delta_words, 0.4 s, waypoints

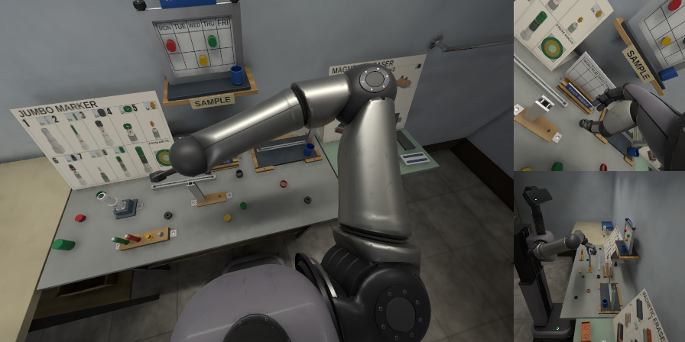R -140 417 269, 0 100 0, -15 0 99, 27, tips 12 19 105, 20 59 106, 6 60 106, -8 34 55. Base. Head -12 59. Camera 1411, 0 86 52, 100 0 0

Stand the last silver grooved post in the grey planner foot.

R left 37 down 4 near 28 ccw 4 close 1t500500500i500501500m500500500r500500499 B500500500
